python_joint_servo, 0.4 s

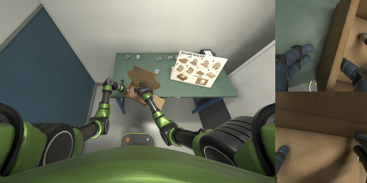R joints -25 6 80 11 -48 113, 568 -45 31, 42 -29 -86, -27 -95 18, 116, tips 0 -67 145, 12 66 147, -12 66 146. L joints 2 11 72 52 -84 60, 571 119 32, 30 -22 -93, -28 -95 14, 30, tips 0 23 146, 12 -22 148, -12 -27 149. Torso joints 746. Base. Head 0 62. Camera 92 0 913, 47 0 -88, 0 -100 0
right.servo_j([-0.431, 0.101, 1.394, 0.198, -0.837, 1.969])
right.gripper.move(0.116)
right.move_thumb(0.000, -0.067, 0.145)
right.move_index(0.012, 0.066, 0.147)
right.move_middle(-0.012, 0.066, 0.146)
left.servo_j([0.034, 0.197, 1.253, 0.904, -1.474, 1.040])
left.gripper.move(0.030)
left.move_thumb(0.000, 0.023, 0.146)
left.move_index(0.012, -0.022, 0.148)
left.move_middle(-0.012, -0.027, 0.149)
torso.move(0.746)
base.move(0.000, 0.000, 0.000)
head.move(0.000, 1.082)

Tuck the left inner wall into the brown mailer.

right.servo_j([-0.442, 0.126, 1.335, 0.147, -0.850, 1.994])
right.gripper.move(0.115)
right.move_thumb(0.000, -0.066, 0.146)
right.move_middle(-0.012, 0.066, 0.147)
left.servo_j([-0.001, 0.133, 1.285, 0.969, -1.200, 0.772])
left.gripper.move(0.002)
left.move_thumb(0.000, 0.010, 0.140)
left.move_index(0.012, -0.007, 0.143)
left.move_middle(-0.012, -0.011, 0.143)
